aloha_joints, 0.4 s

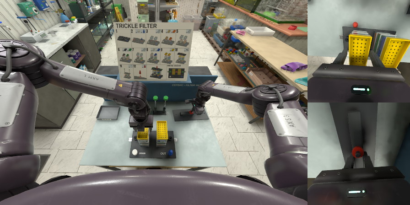R joints 82 33 -123 59 -54 12 28, 563 -316 28, 0 0 -100, 100 7 0, 28. L joints 104 22 -117 118 -65 3 3, 362 58 181, -2 0 -100, -1 -100 0, 70. Torso joints 872. Base. Head 0 52. Camera 132 -2 726, 61 0 -79, 0 -100 0
[1.820, 0.378, -2.034, 2.059, -1.139, 0.049, 0.051, 0.64, 1.424, 0.582, -2.140, 1.026, -0.937, 0.208, 0.483, 0.25, 0.872, 0.000, 0.000, 0.000, 0.000, 0.909]

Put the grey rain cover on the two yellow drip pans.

[1.830, 0.379, -2.024, 2.066, -1.147, 0.061, 0.058, 0.64, 1.424, 0.586, -2.140, 1.031, -0.936, 0.206, 0.483, 0.01, 0.872, 0.000, 0.000, 0.000, -0.002, 0.909]
